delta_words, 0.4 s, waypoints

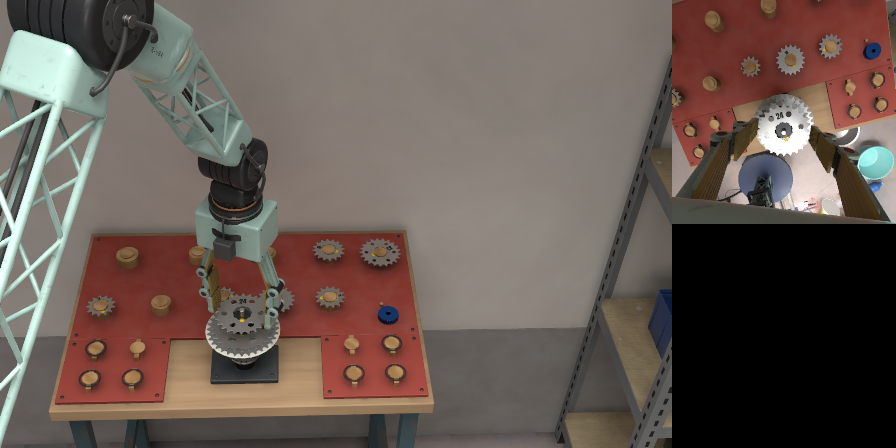R -140 1185 1136, 0 100 0, 94 0 -35, 99. Base. Camera 1343, 2 65 76, 100 -3 0

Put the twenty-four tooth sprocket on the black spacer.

R down 11 away 1 close 10
